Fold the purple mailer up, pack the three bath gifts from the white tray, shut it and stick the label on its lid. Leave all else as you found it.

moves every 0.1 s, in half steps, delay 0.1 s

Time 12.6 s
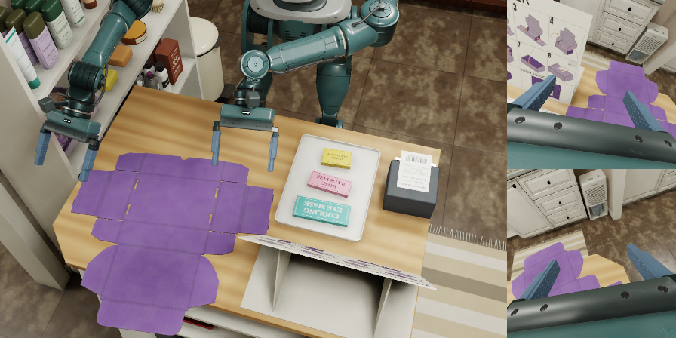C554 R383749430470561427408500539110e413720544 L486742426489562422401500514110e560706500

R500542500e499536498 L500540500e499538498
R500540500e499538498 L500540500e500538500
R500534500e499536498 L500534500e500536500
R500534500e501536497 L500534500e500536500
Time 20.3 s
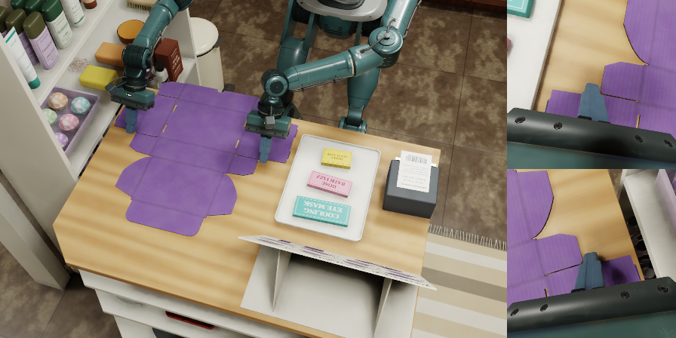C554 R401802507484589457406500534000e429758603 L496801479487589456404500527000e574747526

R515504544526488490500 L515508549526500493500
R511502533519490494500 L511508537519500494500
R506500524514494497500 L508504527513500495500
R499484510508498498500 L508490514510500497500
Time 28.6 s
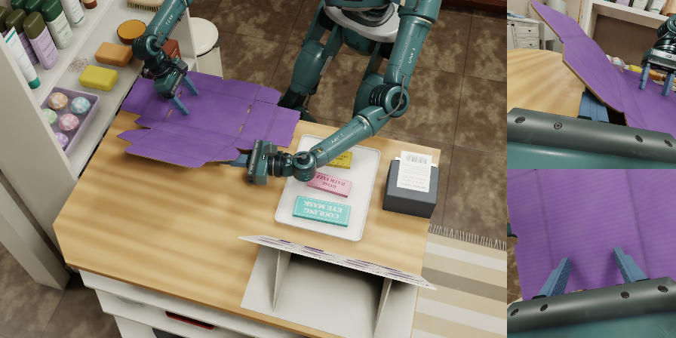C554 R442801529545588486473499404070e445750606 L467787468402506517517500599000e578776506

L495484523501504506500
L492470548504508511500
L496466559502510508500
L505468559502510503500
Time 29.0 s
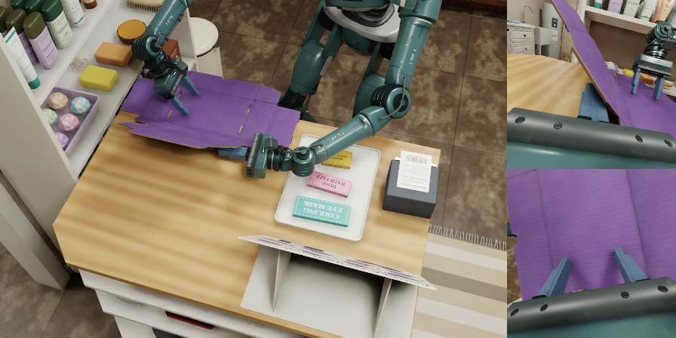C554 R442801529545588487473500404070e445750605 L466782475402500521521500598000e581778507

L512472559
L515480560500504500500
L518486561
L518494561502502499500
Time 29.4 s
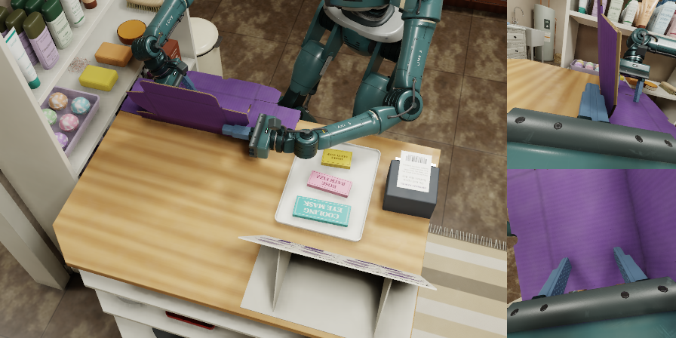C554 R442801529545588488474500404070e445750605 L470776488403500524524500597000e591781506

L517506559510502497500
L516514553516502496500
L509514534512500498500
L501506506504500500500
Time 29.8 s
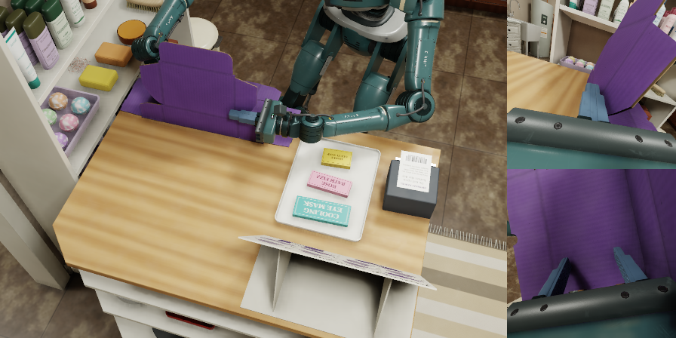C554 R442801529545588488474500404070e445750605 L473778499403500524524492597000e598784507

L486500467494502501500
L476496431486500503500
L471502415488498502500
R499516503500502500500 L471516415493498499500
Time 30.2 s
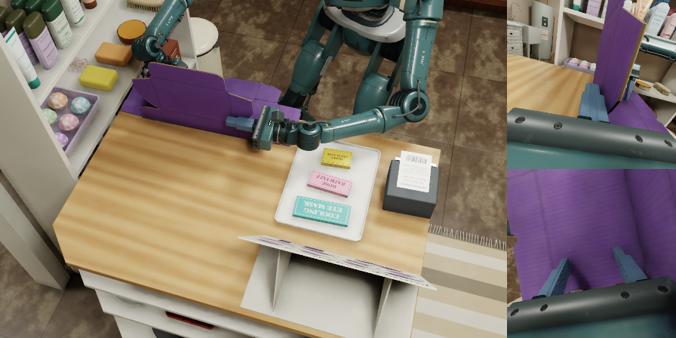C554 R442801529545588488474500404070e445750605 L470778487403500524524499597000e590782507

R492496507498504501500 L473532419497494499500
R483476511497512499505 L476538424499490498500
R472468511491528496500 L485526453
R465476508484546493506 L496506484
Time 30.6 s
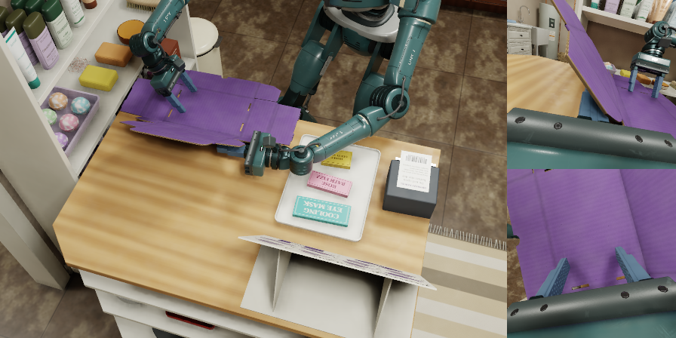C554 R439797530545587481464498407075e443749610 L465784473402501520520500598000e578777507

R459490509481558490500
R457498510480562488505
R455498509480564488500
R455498509480564488506 L500502500
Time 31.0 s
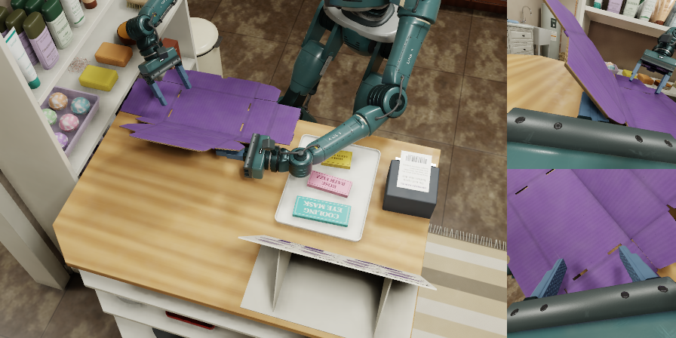C554 R430796532535579450426491433086e439753629 L465784473402501520520500598000e578777507

R453498510480566488500
R451500511479566487505
R449498512478564489500
R449500515478566489505
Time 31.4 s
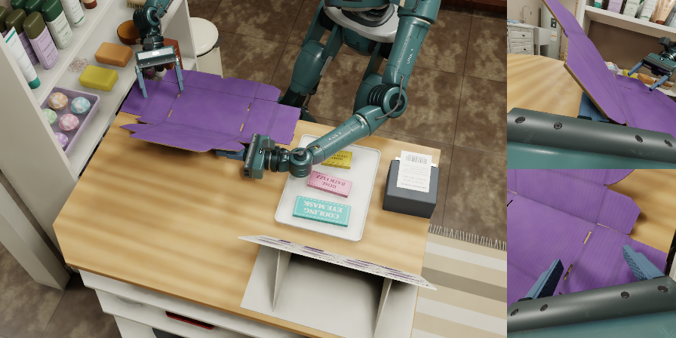C554 R419796535511568427403491478097e440755645 L465784472402501520520500598000e578777507

R451500515480564488500
R453504515483558489503
R463510511484546493500
R477522508487532493500
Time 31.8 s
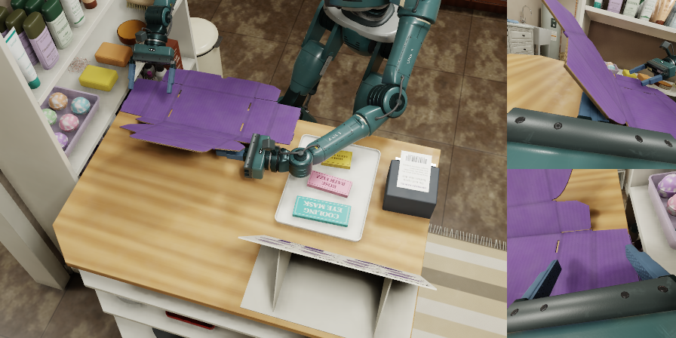C554 R410797538482558420402498520105e441754653 L465784472402501520520500598000e578777507

R489532504494518497500e504508503
R494536501e502508495
R498524501
hold
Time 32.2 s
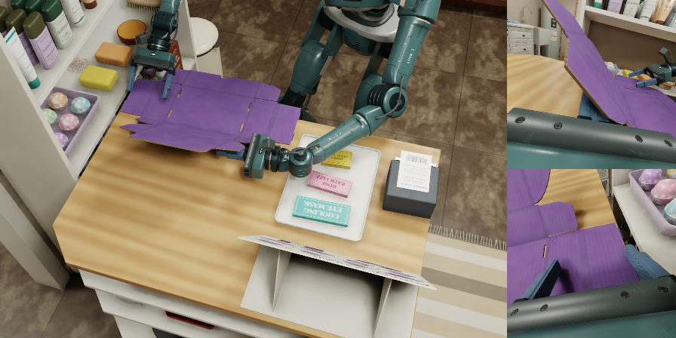C554 R408800538477554419404500528105e441756653 L465784473402501520520500598000e578777507

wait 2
R499522503506500499500
L500500500
L504494511500502500500
L511490524
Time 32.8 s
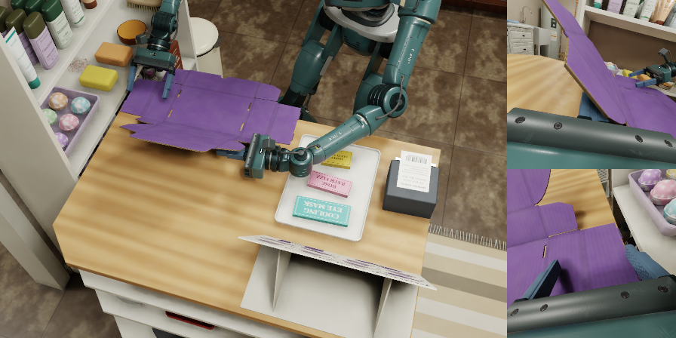C554 R408800538476554419404500528105e441756653 L465784473402501520520500598000e579778507

L514486529500502500500
R502522503 L514486529501504502500
L512486530
L512488530500504500500
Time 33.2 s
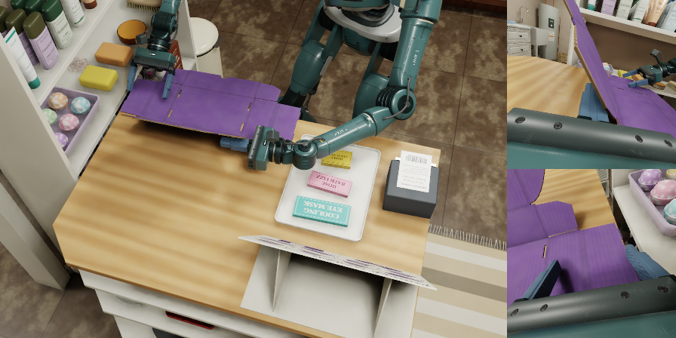C554 R408800538477554419404500528105e441756653 L468781479402500522522500598000e586780507

L510488531
L510488531
L509490532
L509492532
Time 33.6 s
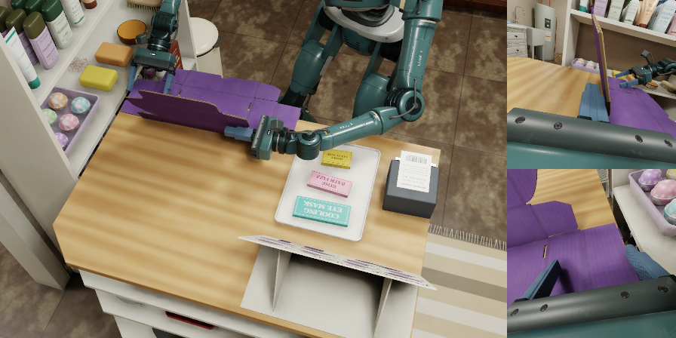C554 R408800538477554419404500528105e441756653 L471778486403500523523500597000e592782507

L509494532
L509498532503500501500
L508502535504500500500
L509506534506502499500
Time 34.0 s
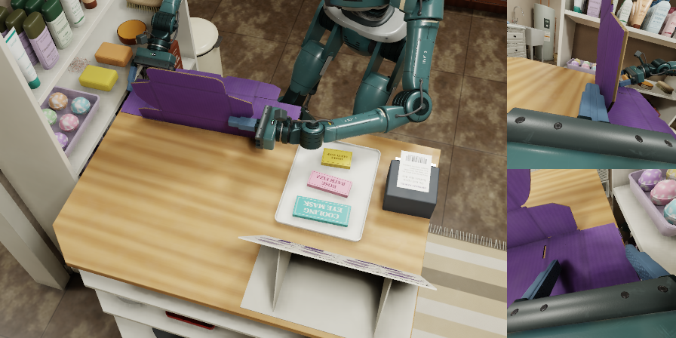C554 R408800538477554419404500528105e441756653 L473776493403500523523499597000e596783507

L509506532506502499500
L508506530506500499500
L504506520
L499504507502500499500
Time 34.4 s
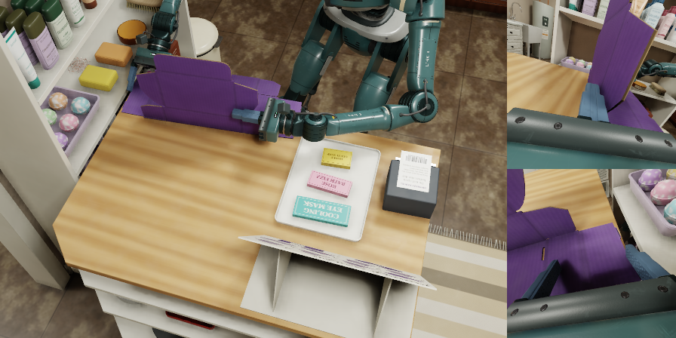C554 R408800538477554419404500528105e441756653 L475777499403500523523494597000e600784508

hold
L497500499
hold
R500524504
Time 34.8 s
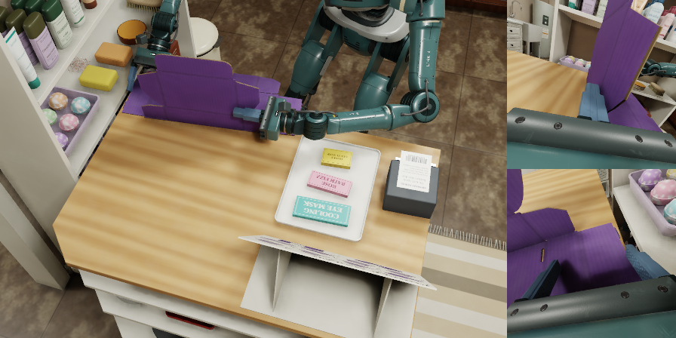C554 R408800538477554419404500528105e441756653 L475778500403500523523494597000e600784508

R500528504
R500532504 L503500505500496500500
L512498518496486500500
R502532503 L517504534503484494500
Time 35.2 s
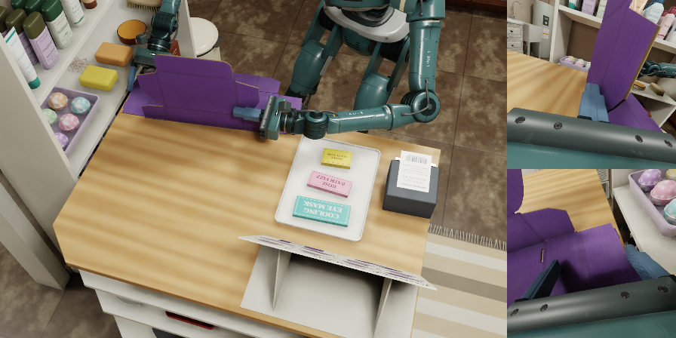C554 R408800538476553418404500528105e441756653 L476777501402500521521495598000e603783507

L514516545522494481500
L510526543533502473500
L507530533532504466500
L506530527529504466500
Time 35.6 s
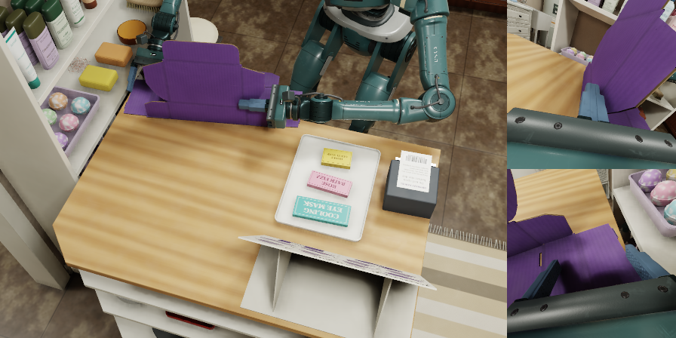C554 R408800538476553418404500528105e441756653 L479780509402511517515478596000e607764495

L505524513520502475500
L503516505508502486500
hold
L498506501
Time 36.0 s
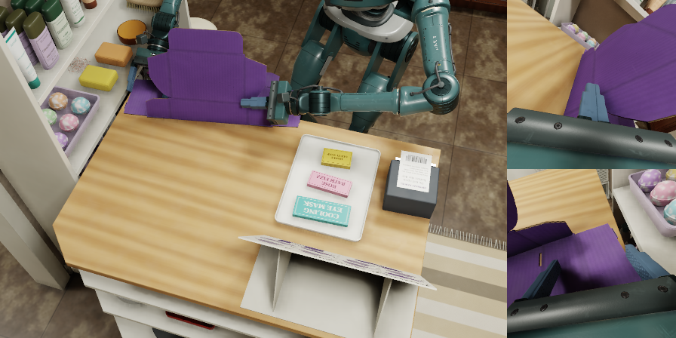C554 R408800538476553418404500528105e441756653 L480783512405523520511465593000e604753491

L498506501
L501510511498496501500
L504516520498492501500
L505520522504492491500
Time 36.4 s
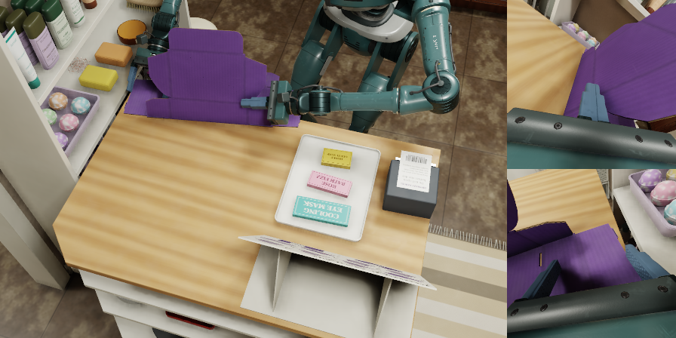C554 R408800538476553418404500528105e441756653 L481784513404522518510465593000e602747489

L505524518512496477500
L503524514512502468500
L502524515507504464500
L500524512503504464500
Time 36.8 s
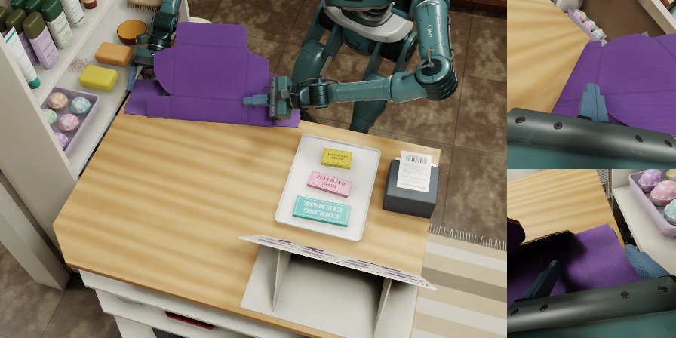C554 R408800538476553418404500528105e441756653 L482788517408536518502458591000e594730489

L499528510502504467500
L499532507501504470500
L499538507501504470500
L499536507501504477500
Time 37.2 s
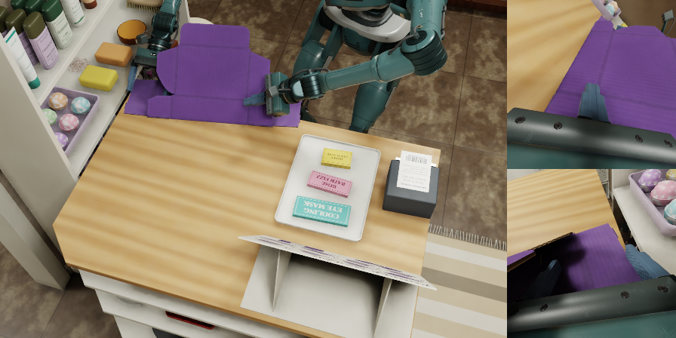C554 R408800538476553418404500528105e441756653 L482790519419555520494458590000e584715492

L500532509
hold
hold
hold
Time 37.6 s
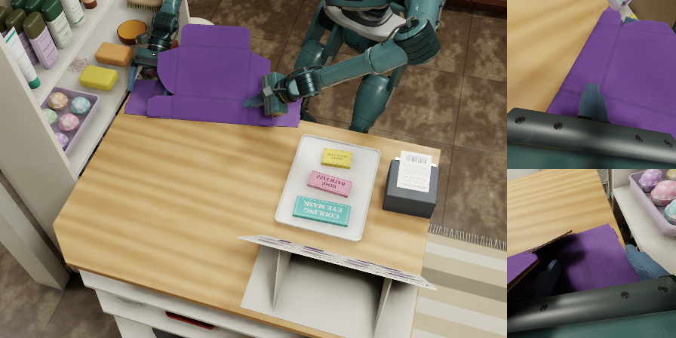C554 R408800538476553418404500528105e441756653 L482791518422559520492458590000e582713493

hold
hold
hold
hold
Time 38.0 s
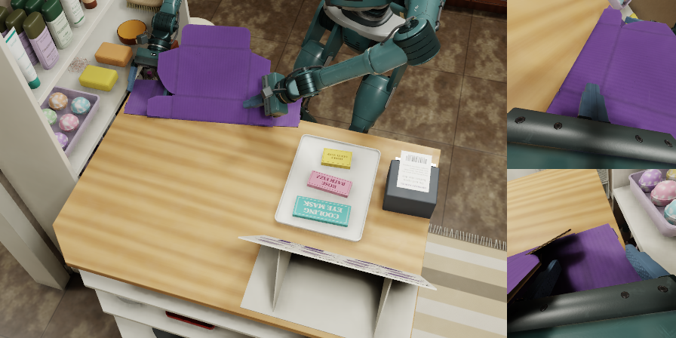C554 R408800538476553418404500528105e441756653 L482792518422559520492458591000e582713493

hold
hold
hold
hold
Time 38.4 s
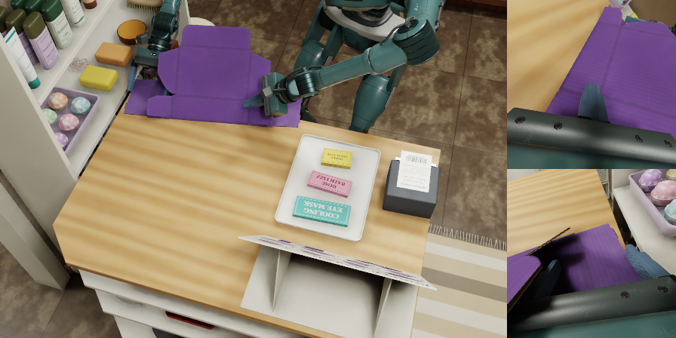C554 R408800538476553418404500528105e441756653 L482792518422559520492458591000e582713493

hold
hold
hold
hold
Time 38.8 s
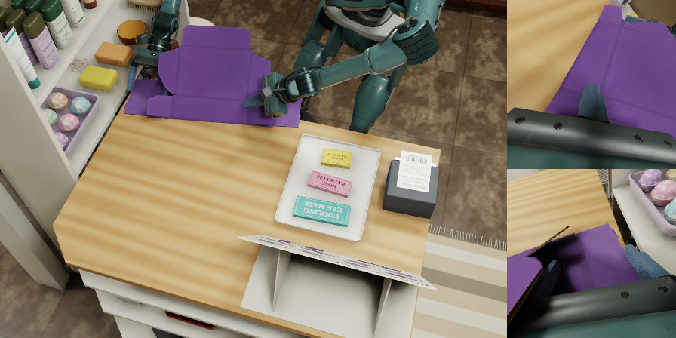C554 R408800538476553418404500528105e441756653 L482792518422559520492458591000e582713493

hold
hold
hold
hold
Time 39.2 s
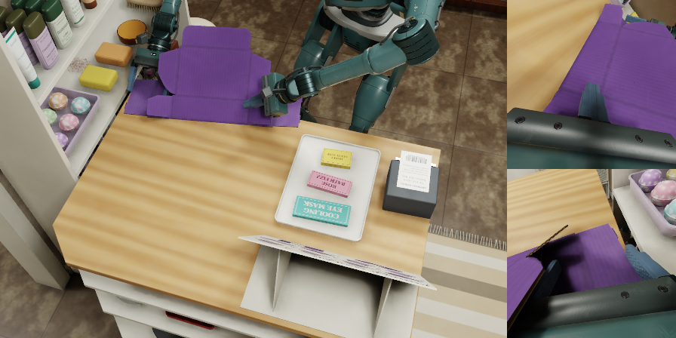C554 R408800538476553418404500528105e441756653 L482792518422559520492458591000e582713493

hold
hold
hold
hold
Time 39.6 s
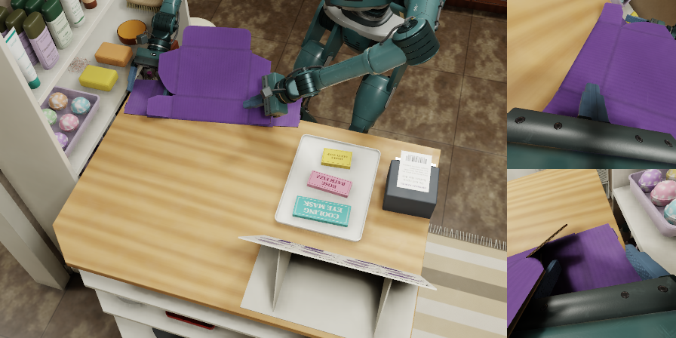C554 R408800538476553418404500528105e441756653 L482792518422559520492458591000e582713493

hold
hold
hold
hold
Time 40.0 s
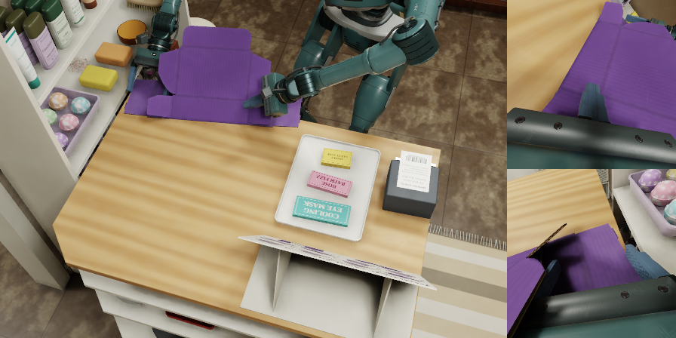C554 R408800538476553418404500528105e441756653 L482792519422559520492458591000e582713493

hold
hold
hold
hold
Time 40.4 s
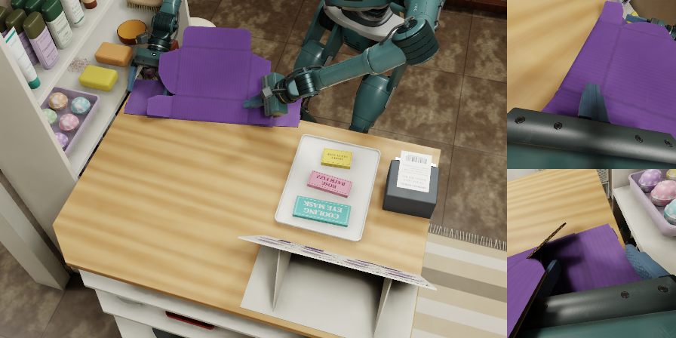C554 R408800538476553418404500528105e441756653 L482792519422559521492458591000e582713493

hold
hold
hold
Le501510497
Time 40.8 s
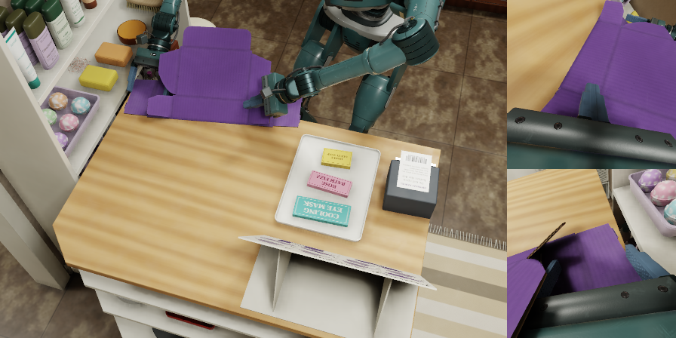C554 R408800538476553418404500528105e441756653 L482792519422559521492458591000e581713493

hold
hold
hold
Le503510496
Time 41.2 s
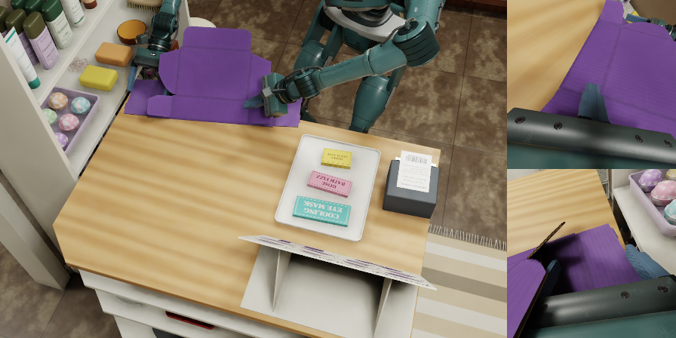C554 R408800538476553418404500528105e441757653 L482792519422560521492458590000e582714493

hold
hold
Le501510497
hold
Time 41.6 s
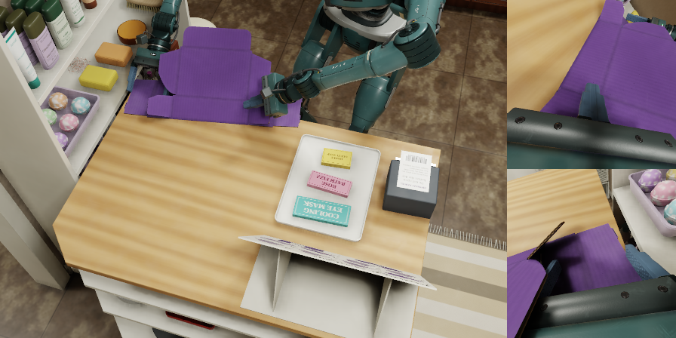C554 R408800538476553418404500528105e441756653 L482792519422560521492458591000e583716492

hold
Le501510497
L501516506
Le501514497
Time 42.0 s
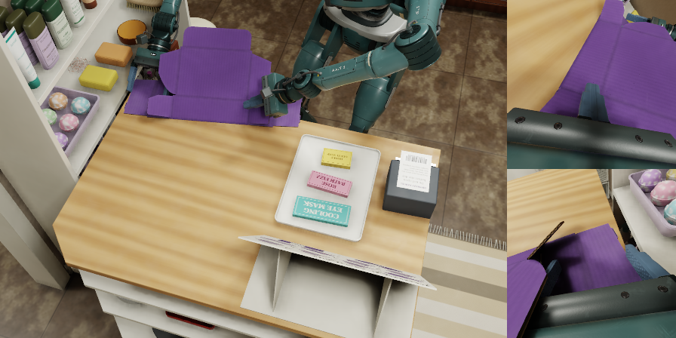C554 R408800538476553418404500528105e441756653 L482792519422560521492458590000e584717492

Le501514497
L500514509e503516496
Le503518496
L499514507e504522495
